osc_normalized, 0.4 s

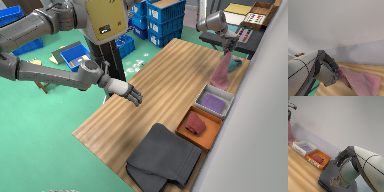R 580 -189 1059, 24 28 -93, 89 33 32, 42, tips 14 22 134, 25 80 136, 7 80 136, -11 80 132. L 657 481 1027, 4 6 -100, -54 -84 -7, 2, tips 18 -46 132, 25 -63 135, 7 -65 135, -11 -59 132. Base. Camera 955 -396 1601, -51 36 -78, 64 76 -7

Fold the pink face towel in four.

[0.005, 0.037, 0.013, 0.147, 0.130, -0.013, 0.16, -0.001, -0.009, 0.000, 0.000, 0.000, 0.000, 0.000, 0.000, 0.000, 0.000, 0.000, 0.000, -0.103, -0.129, 0.285, -0.002, -0.012, -0.096, 1.00, 0.000, 0.000, 0.000, 0.000, 0.000, 0.000, 0.000, 0.000, 0.000, 0.000, 0.000, 0.000, 0.000, 0.000, 0.000]
